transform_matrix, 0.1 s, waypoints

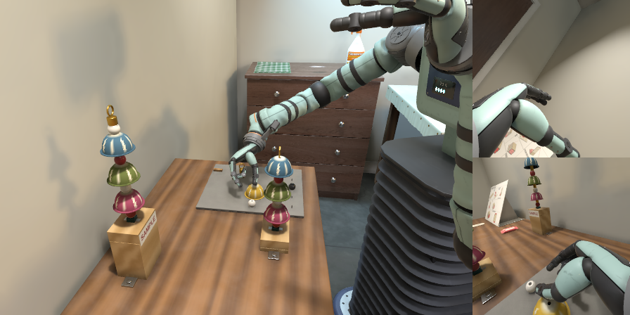R 558 -89 56, -9 77 -63, 99 12 0, 15, tips 13 20 104, 13 59 105, 5 36 62. L 545 314 476, 94 -35 1, -33 -88 -34, 81, tips 13 10 103, 18 -89 104, 3 -90 105. Base. Camera 690 601 483, -13 -88 -45, -99 16 -1
right matrix: -0.072 0.993 -0.095 0.558 0.629 0.119 0.768 -0.089 0.774 -0.004 -0.633 0.056; gripper: 0.015; thumb: 0.013 0.020 0.104; index: 0.013 0.059 0.105; middle: 0.005 0.036 0.062
left matrix: -0.126 -0.329 0.936 0.545 -0.319 -0.880 -0.352 0.314 0.939 -0.343 0.006 0.476; gripper: 0.081; thumb: 0.013 0.010 0.103; index: 0.018 -0.089 0.104; middle: 0.003 -0.090 0.105
base: 0.000 0.000 0.000

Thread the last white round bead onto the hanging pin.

right matrix: -0.069 0.993 -0.093 0.557 0.631 0.116 0.767 -0.069 0.773 -0.006 -0.635 0.036; middle: 0.005 0.037 0.061
left matrix: -0.133 -0.335 0.933 0.546 -0.311 -0.880 -0.360 0.314 0.941 -0.338 0.013 0.475; middle: 0.003 -0.089 0.105
